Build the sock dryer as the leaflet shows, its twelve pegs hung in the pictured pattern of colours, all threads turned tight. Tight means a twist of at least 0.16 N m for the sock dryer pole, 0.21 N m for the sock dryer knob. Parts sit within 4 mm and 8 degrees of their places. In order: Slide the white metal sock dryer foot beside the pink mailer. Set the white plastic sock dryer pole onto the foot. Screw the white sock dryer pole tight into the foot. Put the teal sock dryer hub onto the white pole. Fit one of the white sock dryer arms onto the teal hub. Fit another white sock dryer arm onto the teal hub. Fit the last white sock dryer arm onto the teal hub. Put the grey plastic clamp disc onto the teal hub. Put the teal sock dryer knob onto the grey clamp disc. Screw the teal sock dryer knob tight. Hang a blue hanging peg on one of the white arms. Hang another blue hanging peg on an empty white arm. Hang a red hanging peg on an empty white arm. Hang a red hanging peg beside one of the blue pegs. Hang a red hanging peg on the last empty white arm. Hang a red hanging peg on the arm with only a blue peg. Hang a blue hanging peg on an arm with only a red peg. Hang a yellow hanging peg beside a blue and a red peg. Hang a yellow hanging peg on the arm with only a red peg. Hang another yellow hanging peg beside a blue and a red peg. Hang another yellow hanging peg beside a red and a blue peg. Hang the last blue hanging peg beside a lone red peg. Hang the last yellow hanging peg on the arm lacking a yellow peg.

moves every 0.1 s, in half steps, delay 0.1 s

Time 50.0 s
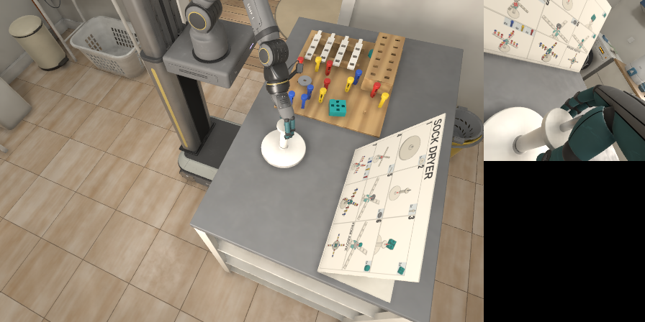C560 R519683385499600502529502404061t513502605i518576606m503576605e480594468

R500494496498410500500
R502494498500398498500
R502494498502382496500t500502500m500498500
R502494496503370494500t500505500i499497500m500495500
R502494496503368494500
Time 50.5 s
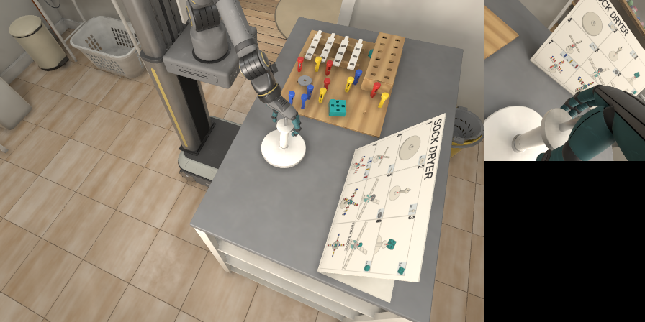C560 R519683385497600500584502445061t513503605i518576606m503576605e466594456

R500496496502384496500t500504500m500495500
R500498498502406498500t500504500i500497500m500495500
R498500500502440498500t500504500m500495500
Rt500504500i500497500m500495500
Rt500499500i500497500m501500500
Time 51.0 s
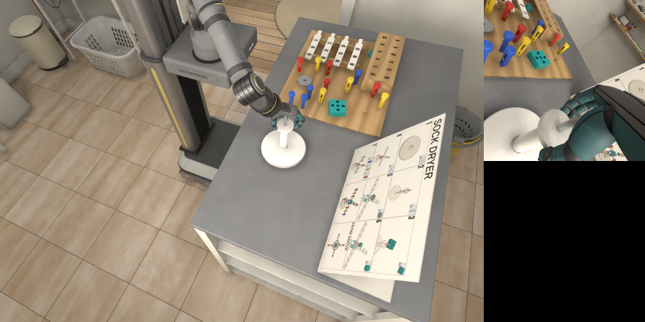C560 R520682385500600499598501519049t513508605i517572606m503568605e463604441

Ri500497500
Rt499500500i500501500m500499500
Rt500507499i500498499m500496499
R500500500500510500500t500514499i500493499m500494499
R500500500500530500500t501517498i500490499m500493499
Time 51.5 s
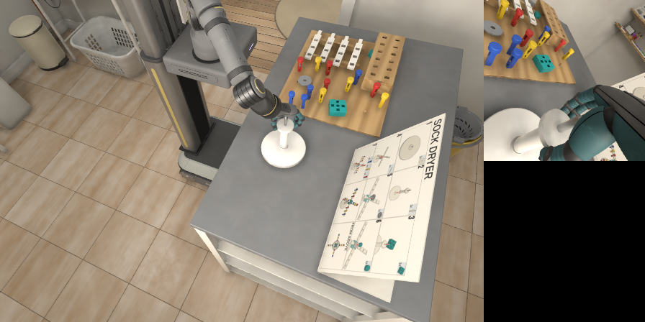C560 R519682385500600500597500523047t513510604i517570605m503569605e463605440

R502498500500560500500m500493499
R502498500500592500500t502517497i500490499m500491498
R502498500500618500500
R500500500500632500500
R500500500500628500500
